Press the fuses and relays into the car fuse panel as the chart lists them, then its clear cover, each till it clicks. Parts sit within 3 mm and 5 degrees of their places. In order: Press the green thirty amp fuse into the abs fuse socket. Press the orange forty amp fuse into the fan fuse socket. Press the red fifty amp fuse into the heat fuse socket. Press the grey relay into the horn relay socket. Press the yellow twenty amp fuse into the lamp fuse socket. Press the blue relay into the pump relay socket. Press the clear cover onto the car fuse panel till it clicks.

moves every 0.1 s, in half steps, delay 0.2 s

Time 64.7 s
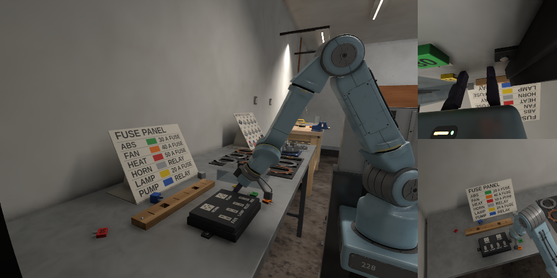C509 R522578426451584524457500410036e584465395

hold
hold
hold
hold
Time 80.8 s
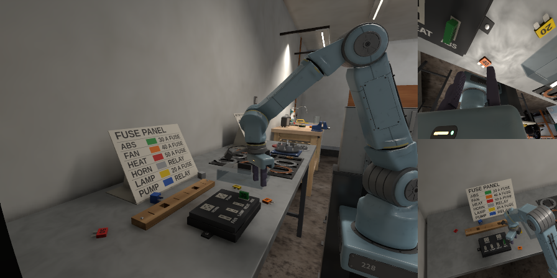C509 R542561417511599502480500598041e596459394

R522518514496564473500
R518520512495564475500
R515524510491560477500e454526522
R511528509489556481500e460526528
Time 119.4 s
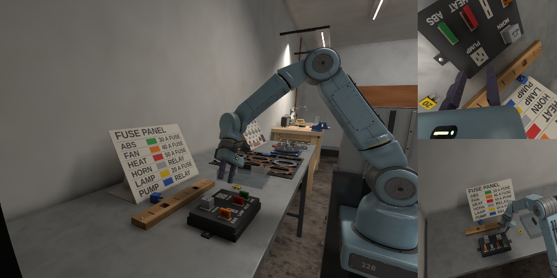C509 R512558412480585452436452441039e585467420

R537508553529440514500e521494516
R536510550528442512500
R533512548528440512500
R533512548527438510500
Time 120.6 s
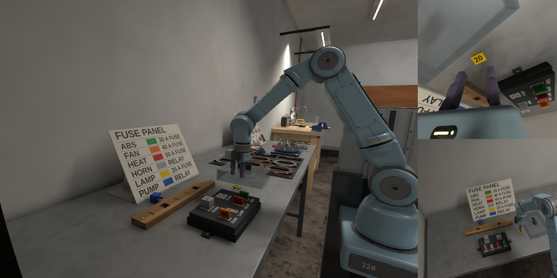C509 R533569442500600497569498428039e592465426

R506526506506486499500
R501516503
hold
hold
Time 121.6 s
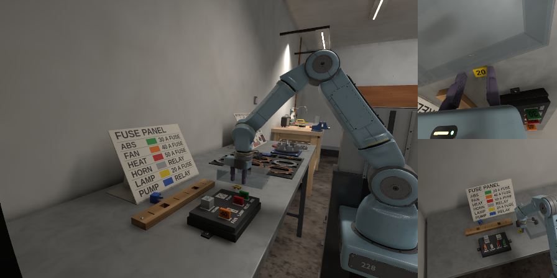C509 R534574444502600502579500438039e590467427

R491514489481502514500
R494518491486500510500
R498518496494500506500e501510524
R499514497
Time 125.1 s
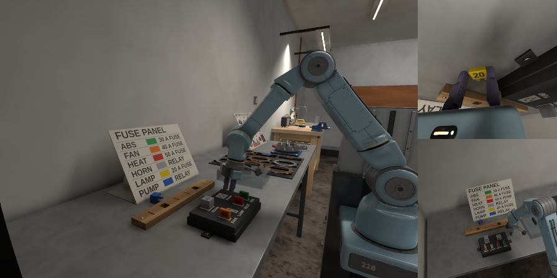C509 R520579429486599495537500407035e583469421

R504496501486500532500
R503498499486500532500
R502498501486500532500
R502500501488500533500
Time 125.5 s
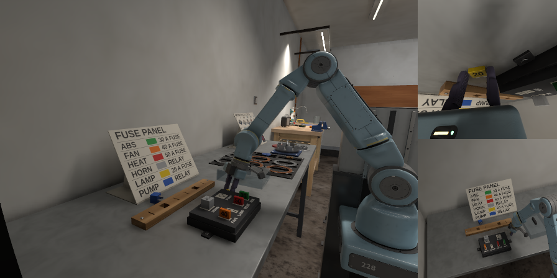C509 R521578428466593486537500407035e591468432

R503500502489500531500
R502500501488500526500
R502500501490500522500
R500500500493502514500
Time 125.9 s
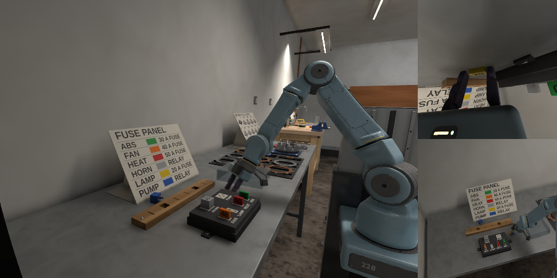C509 R522578429447582479537500407035e600474451

R500500500496500507500
R498502499499500502500
hold
R501500498
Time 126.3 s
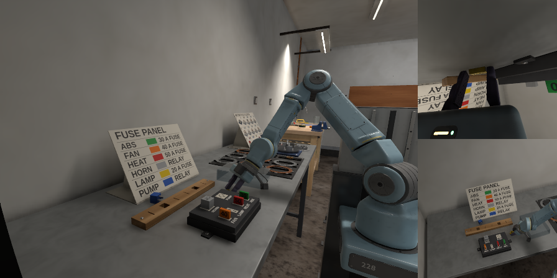C509 R521578429441577477536500407035e603478458

hold
hold
hold
R500500500500500500465
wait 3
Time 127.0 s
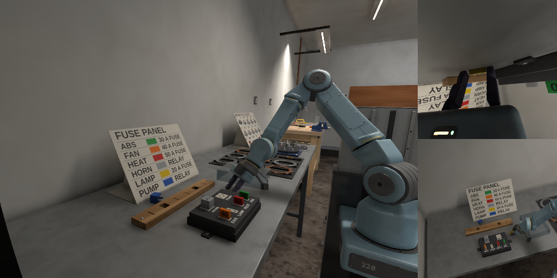C509 R522578429441577477536500407035e603478457

hold
hold
R500488500
R500468500498502499500
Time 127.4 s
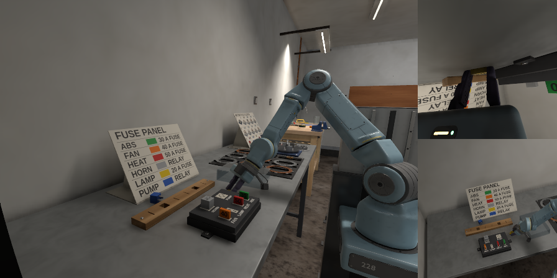C509 R522578429441577477536500407028e603478457

R499450494490510493500
R497440486478522486500
R495440478468534479500
R496448473462542475500
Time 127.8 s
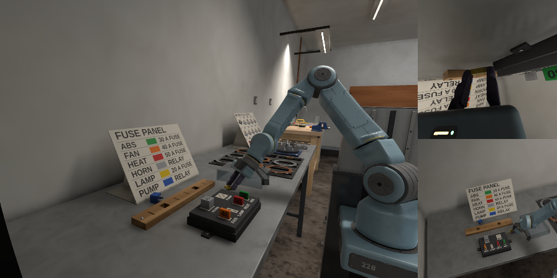C509 R521570428442578476531493405027e607471451

R494458470458544472500
R494464465458546472500
R493470460458548472500
R491474458459548471500
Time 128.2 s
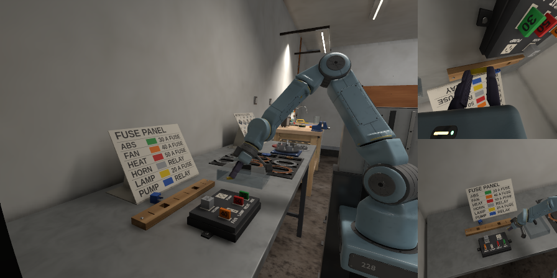C509 R521560423448580471500466406027e608465441

R493478457459548468500
R492482454459546468500
R492486454458546470500
R490490453459546468500
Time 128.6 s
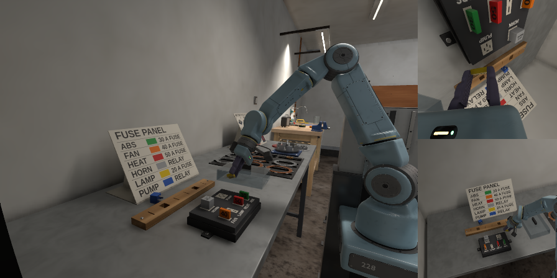C509 R519554414454581463458444429027e605461430

R491494451460548466500
R491498451460548466500
R492500454458546465500
R493504460458544465500
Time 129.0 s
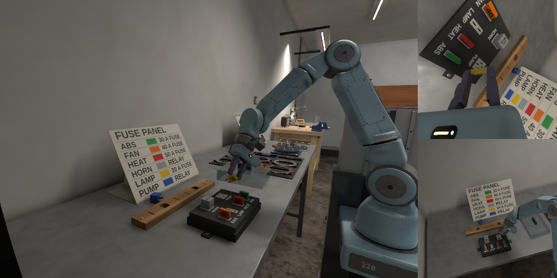C509 R517552403459578454425442469027e601460424

R493508460457546464500
R494512462457546464500
R495516468459542464500
R496518473459538464500e476518515
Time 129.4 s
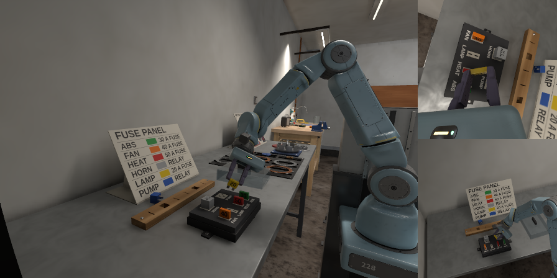C509 R515552393461573444409462515027e597462422

R497524479468530472500e475520520
R498530489480520482500
R497528493491510492500
R498518499
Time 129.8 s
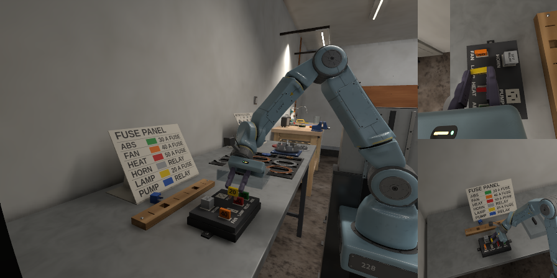C509 R514557387460565435413497549027e590466425

R501508498
hold
hold
hold
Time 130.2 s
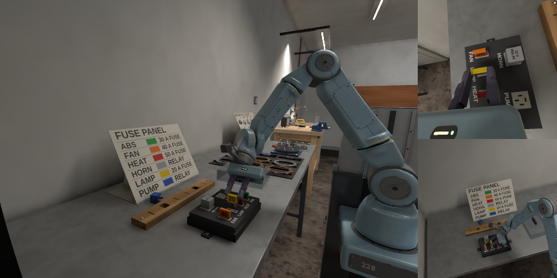C509 R514561386460564434414500552027e588467426

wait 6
R500502500
R500506500
R500510500
R500510500502500501500
R500510500
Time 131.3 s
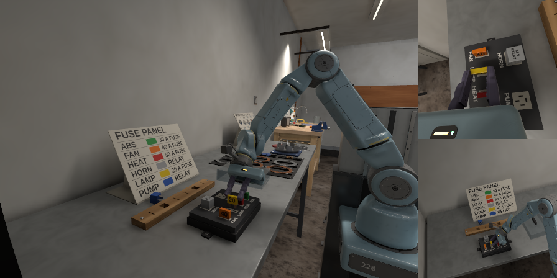C509 R514562386460564434414500552027e588468427

R501510498
R500510500
R500514500
R500518500
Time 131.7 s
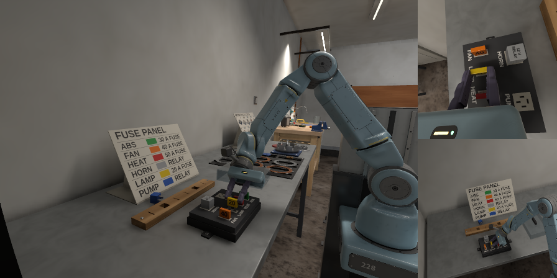C509 R514563386460564434414499552027e587469427

R498522499
R499526497
R499530497
R498502499504500501500
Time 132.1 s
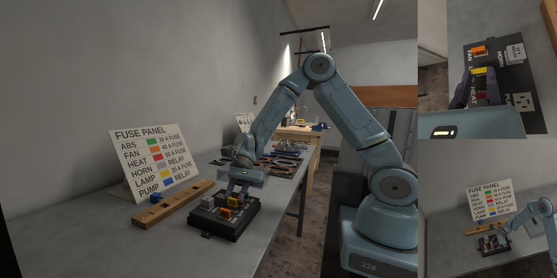C509 R514563386460562433414500552027e586469428

hold
hold
hold
hold
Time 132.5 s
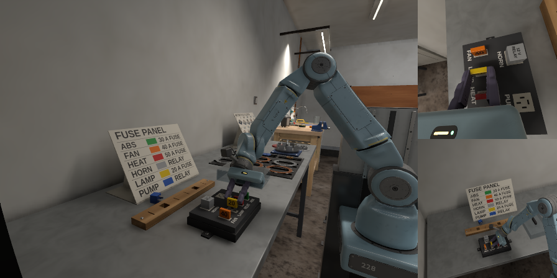C509 R514564386460563434414499552028e587469427

hold
R502500501501500498500
R502504501
hold
R502506501
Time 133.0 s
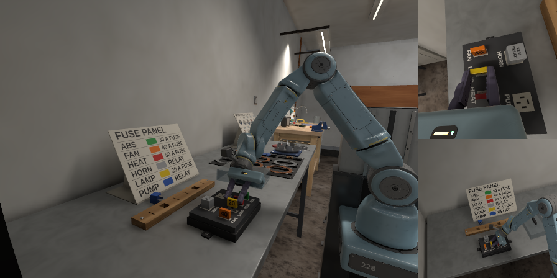C509 R514564386460564434414500552028e587469427

R502506501
hold
R502504501503498499500
R502504501
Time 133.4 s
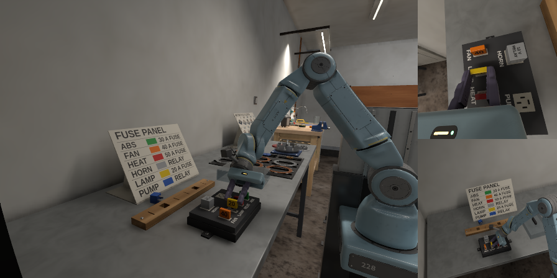C509 R514564386459563434415499552028e586469428

R502506501
hold
R502504504
R501506503501502498500
hold
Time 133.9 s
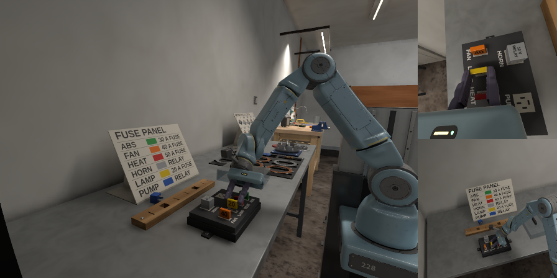C509 R514564386460564434414499552028e586469428

R499506502503502499500
R499506502503502499500
R500506500502502501500
R500508500500502500500
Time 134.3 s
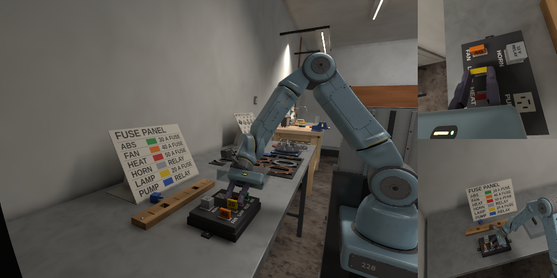C509 R514565386459564435415500553028e586469427

hold
R500508500498500499500
R500510500
hold
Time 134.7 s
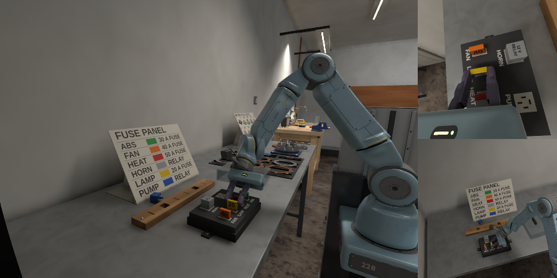C509 R514565386459563434415500553028e586470428

R498512499500500500500
R498514499
R499514497498500499500
R499514497498500499500
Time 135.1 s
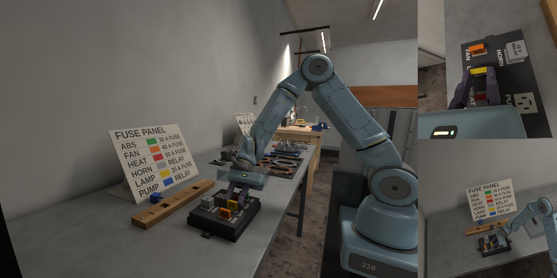C509 R514566387459562433415501553028e585471429

R499514497498498499500
hold
R501514496500498500500
R501514496498498499500
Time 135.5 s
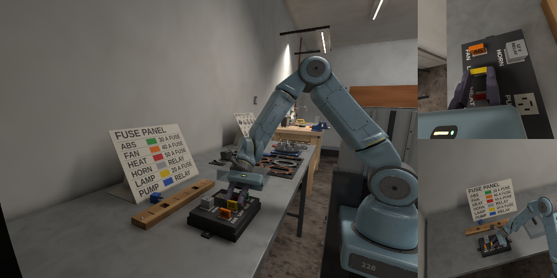C509 R514566387459560431415503552028e584472431

R501514496497500498500
R501514496498500499500
R501514496498500499500
hold
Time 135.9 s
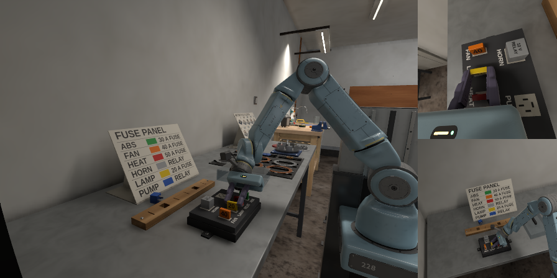C509 R514566387460558429415504552028e584473432

R501514496
R498514496
hold
R499510497
R499506497
hold
R499504497
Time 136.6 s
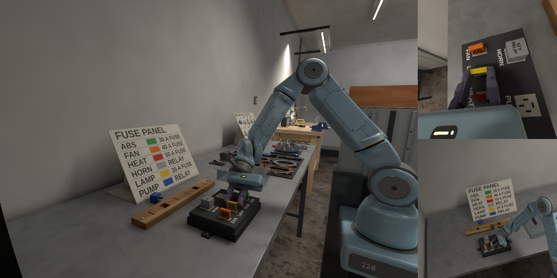C509 R514566387460558429415505552028e584473432

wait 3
R499506497
R499508497501500498500
hold
R499510497501498498500
hold
R499512497
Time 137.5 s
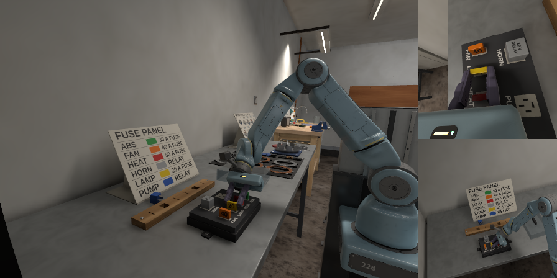C509 R514567387460558429415505552028e583473432

R499514497498500499500
hold
R498500499500500500500
hold
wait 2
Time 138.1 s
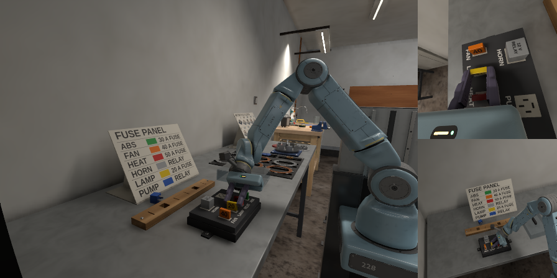C509 R514567387461558429415506552028e584473432

hold
R499506497511500502500
R499512494518500505500
R499516494517498504500
R498520496
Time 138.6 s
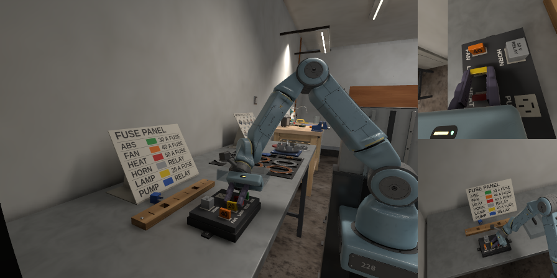C509 R514567386460561432415503552028e584471429

R498524496
R498526496
R498526496
hold
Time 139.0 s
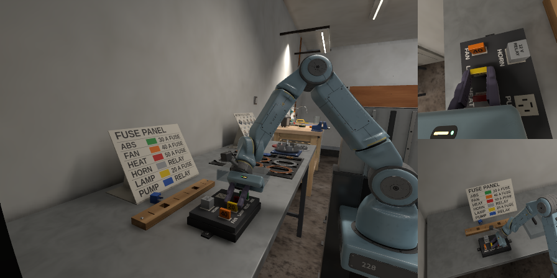C509 R514567386460563433414500551028e584471429

R498516499
R498506499
R500502500
hold
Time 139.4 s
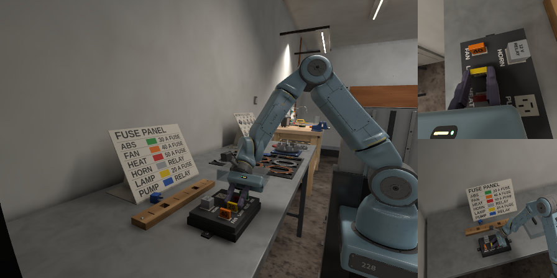C509 R514567386460563433414500552028e584471429

hold
R500502500502500501510
hold
hold
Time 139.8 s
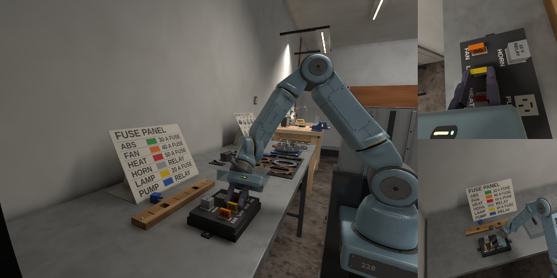C509 R514567386460564434414500552028e585470428

hold
R500500500
R497500501
R496488502
R496468502501502498500
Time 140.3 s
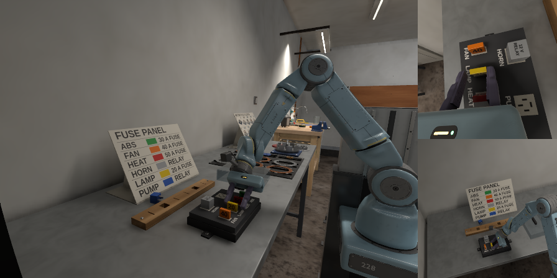C509 R514567386460564435414499552038e585470428

R482462510502516497500
R460472521506538494500
R436484535508552491500
R419490543508558491500e487498470
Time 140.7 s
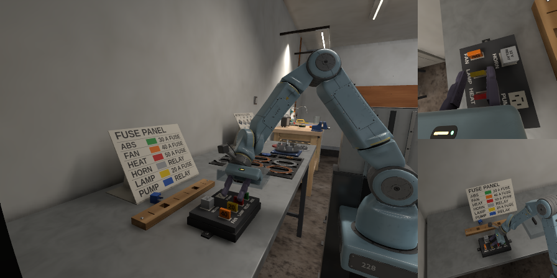C509 R509560389453566442422500563038e588466422

R411498547508556491500e472508470
R414502546507550490500e462514460
R415502545507546490500
R418506544504544491500
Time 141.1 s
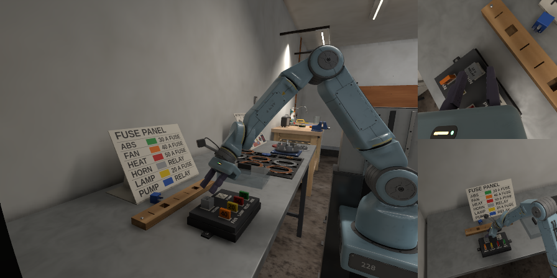C509 R494559397441572465449500586038e585467417

R420508541504544491500
R426512540504542491500
R426516540502544489500
R430522538500548488500
